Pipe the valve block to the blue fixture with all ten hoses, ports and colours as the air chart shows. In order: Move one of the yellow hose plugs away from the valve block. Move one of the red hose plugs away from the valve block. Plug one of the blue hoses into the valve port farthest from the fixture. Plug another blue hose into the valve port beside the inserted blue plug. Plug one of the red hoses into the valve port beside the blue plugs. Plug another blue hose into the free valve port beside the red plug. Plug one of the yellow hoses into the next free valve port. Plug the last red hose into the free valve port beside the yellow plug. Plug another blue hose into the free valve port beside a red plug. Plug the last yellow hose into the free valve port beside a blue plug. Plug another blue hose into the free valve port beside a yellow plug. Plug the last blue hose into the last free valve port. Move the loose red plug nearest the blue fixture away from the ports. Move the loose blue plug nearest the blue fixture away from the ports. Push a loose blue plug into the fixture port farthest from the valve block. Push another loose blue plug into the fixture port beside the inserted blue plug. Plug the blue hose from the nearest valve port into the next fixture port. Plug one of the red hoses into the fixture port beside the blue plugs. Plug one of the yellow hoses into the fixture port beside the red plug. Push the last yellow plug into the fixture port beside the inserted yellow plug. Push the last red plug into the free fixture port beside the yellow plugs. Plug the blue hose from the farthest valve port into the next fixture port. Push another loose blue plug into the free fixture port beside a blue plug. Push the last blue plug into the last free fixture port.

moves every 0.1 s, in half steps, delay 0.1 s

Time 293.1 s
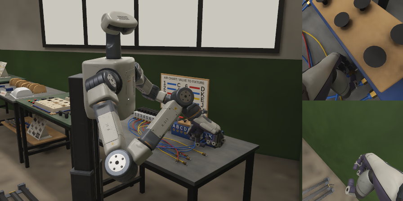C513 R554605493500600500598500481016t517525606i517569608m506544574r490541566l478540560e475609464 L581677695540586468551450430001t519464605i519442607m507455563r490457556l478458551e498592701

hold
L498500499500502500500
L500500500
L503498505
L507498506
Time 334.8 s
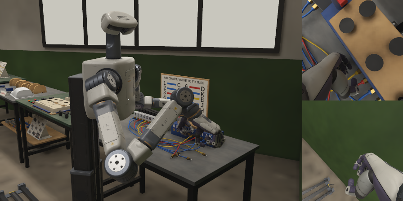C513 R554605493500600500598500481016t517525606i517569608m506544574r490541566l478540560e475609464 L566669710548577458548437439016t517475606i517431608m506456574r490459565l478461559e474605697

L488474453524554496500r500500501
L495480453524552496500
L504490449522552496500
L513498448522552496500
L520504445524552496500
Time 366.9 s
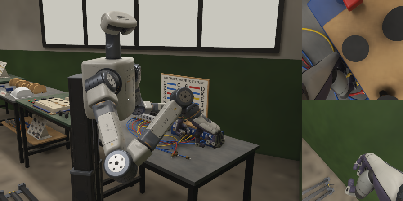C513 R554605492500600500598500481016t517525606i517569608m506544574r490541566l478540560e475609464 L564676716562561450550421465000t515465605i518443608m507456564r490459558l478459552e476613689

L516496511533496538500t507476484m500499499r500499499l500499499e544474521
L513496514482496484500e503496505
L512496516474498474500e490502499
L513496514519502514500t508477485r499499499
L515496513531504523500
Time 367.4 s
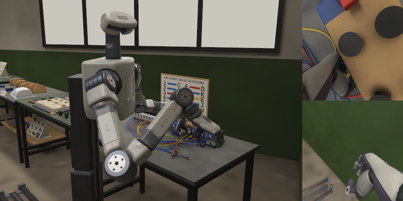C513 R553605492500600500598500481016t517525606i517569608m506544574r490541566l478540560e475609464 L565676717555571456560430462000t513464605i519442608m507455563r490458556l478458551e480611691

L513500512490506483500
L513502514466504457500t508476483i506525479r500499500
L510500515479502471500
hold
hold
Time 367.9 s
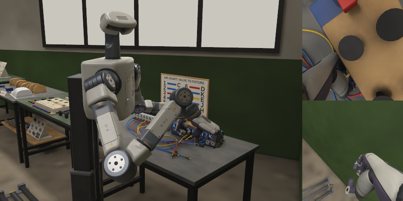C513 R553605492500600500598500481016t517525606i517569608m506544574r490541566l478540560e475609464 L565676717561563452551422463000t513464605i518442608m507455563r490457556l478458551e478611691

L513498512501500498500
L512498510513498514500
L515496506537494546500
L514496508524494534500
L512496510478498481500
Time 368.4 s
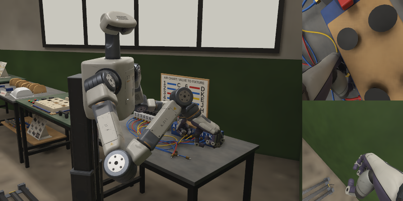C513 R553605492500600500598500480016t517525606i517569608m506544574r490541566l478540560e475609464 L565676717548580464566440455000t512463604i518442608m507455563r490457556l478458551e482610692

L509496513475504470500
L507498512524510511500
L509498513534510518500
L511502512491506479500
L511504513466504459500
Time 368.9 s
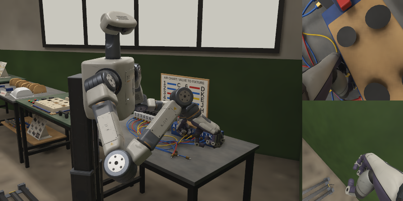C513 R554605492500600500598500481016t517525606i517569608m506544574r490541566l478540560e475609464 L565676717550578462561438451000t512463604i518442608m507455563r490457556l478458551e482609692

L508502515477502471500
hold
hold
hold
L504500507501502498500
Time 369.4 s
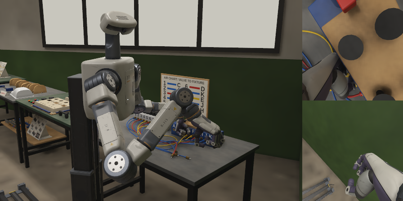C513 R553605492500600500598500481016t517525606i517569608m506544574r490541566l478540560e475609464 L565676717561563452549422461000t512463604i518442608m507455563r490457556l478458551e477611691

L498500501501504496500
L495500496501504496500
L493500494501504496500
Le489498503
L495500496
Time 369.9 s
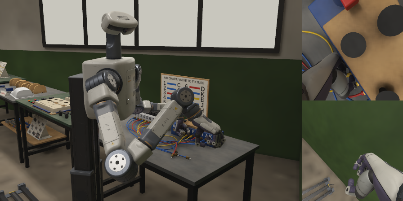C513 R554605493500600500598500481016t517525606i517569608m506544574r490541566l478540560e475609464 L565676716561562451546421459000t515464605i519442608m507455563r490457556l478458551e474612690

hold
L498500499500500500500
L498500499502500501500
L493498496510500509500
L490498491520500518500
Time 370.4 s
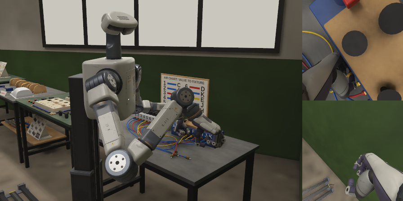C513 R554605493500600500598500481016t517525606i517569608m506544574r490541566l478540560e475609464 L564676716561563452547422458000t515464605i519442608m507455563r490457556l478458551e473612691

L487498488526500524500
L485498485528500527500
L487500486526500524500
L493500490521502521500
L495500495513502512500
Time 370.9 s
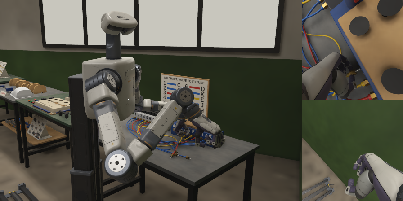C513 R554605493500600500598500481016t517525606i517569608m506544574r490541566l478540560e475609464 L560676714545584469561446442000t515464605i519442608m507455563r490457556l478458551e474610693

hold
hold
L500500500t505477484i506526480
hold
L505500504497498503500
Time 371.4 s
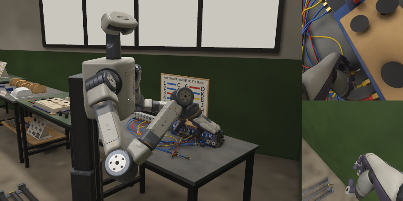C513 R554605493500600500598500481016t517525606i517569608m506544574r490541566l478540560e475609464 L560676713542586472563450440000t514464605i519442608m507455563r490457556l478458551e476609693

L509498507495498505500
L510498507494498507500
L510498507495498505500
L509498507497498503500
hold
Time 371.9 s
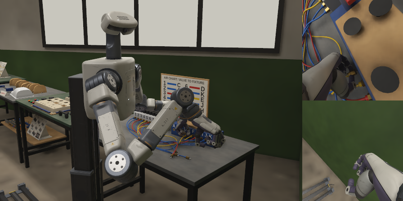C513 R554605493500600500598500481016t517525606i517569608m506544574r490541566l478540560e475609464 L562676714539587469566450444000t514464604i519442608m507455563r490457556l478458551e480609693

hold
hold
L499498502500498500500
L499498504500496500500
hold
hold
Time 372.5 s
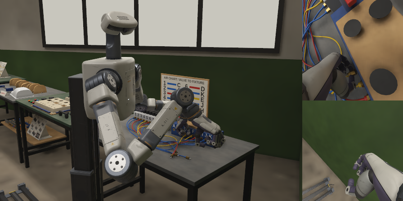C513 R554605493500600500598500481016t517525606i517569608m506544574r490541566l478540560e475609464 L562676715539587469567451445000t514464604i519442608m507455563r490457556l478458551e481609693

hold
L503502503498500501500
L505502504
L509500507
L508500509
L510498509500498500500
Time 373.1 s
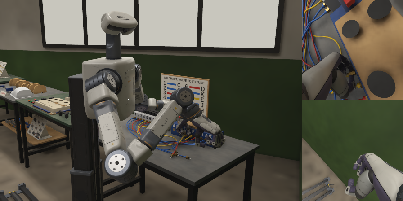C513 R554605493500600500598500481016t517525606i517569608m506544574r490541566l478540560e475609464 L562676715538587469568450446000t514464604i518442608m507455563r490457556l478458551e483608693

L512498510499496502500
hold
L509498507
L507498506
hold
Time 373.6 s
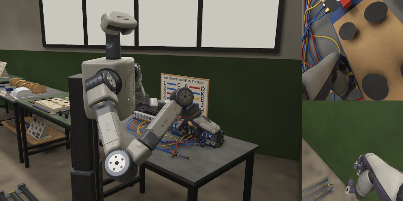C513 R554605492500600500598500481016t517525606i517569608m506544574r490541566l478540560e475609464 L564676716538587469570451448000t513463604i518442608m507455563r490457556l478458551e485608693

hold
L510498509487496482500
L513498514470492467500
L512498516461492462500
L512496516465492469500
L515494513502492507500
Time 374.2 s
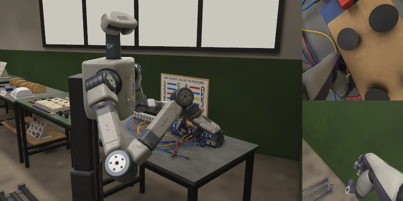C513 R554605492500600500598500481016t517525606i517569608m506544574r490541566l478540560e475609464 L565676717554572457561431461000t512463604i518442608m507455563r490457556l478458551e481610692

L520494510536494541500
L517494513509496513500t508478485i506526478
L514494516469498468500t510478485i506526480e489498503
L509494513493502490500e498492508
L509492511536504527500e532480511
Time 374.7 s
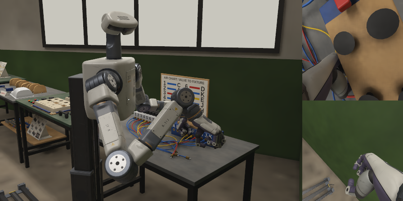C513 R554605492500600500598500481016t517525606i517569608m506544574r490541566l478540560e475609464 L567676718555571456564430468000t510462603i518441609m507455563r490457556l478458551e484609692

L511496512515506506500i506527479e509490507
L511498513472506465500
L508498515468504460500
L508496515
hold
